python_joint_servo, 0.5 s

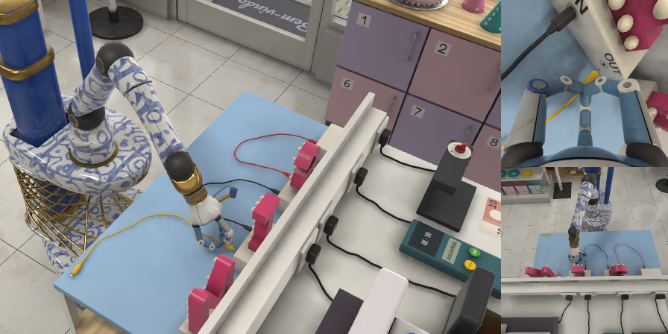R joints 7 26 -13 97 30 25 26, 659 -154 30, 59 -6 -80, 30 -91 29, 1, tips 0 -10 133, 6 2 129, -6 6 134. Torso joints 305. Base. Camera 1065 -895 1225, -30 62 -72, 86 50 8
arm.servo_j([0.130, 0.452, -0.219, 1.685, 0.522, 0.429, 0.449])
arm.gripper.move(0.001)
arm.move_thumb(0.000, -0.010, 0.133)
arm.move_index(0.006, 0.002, 0.129)
arm.move_middle(-0.006, 0.006, 0.134)
torso.move(0.305)
base.move(0.000, 0.000, 0.000)

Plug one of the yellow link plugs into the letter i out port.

arm.servo_j([0.123, 0.485, -0.224, 1.634, 0.514, 0.442, 0.463])
arm.gripper.move(0.000)
arm.move_thumb(0.000, 0.000, 0.126)
arm.move_index(-0.001, -0.001, 0.124)
arm.move_middle(0.007, -0.004, 0.122)
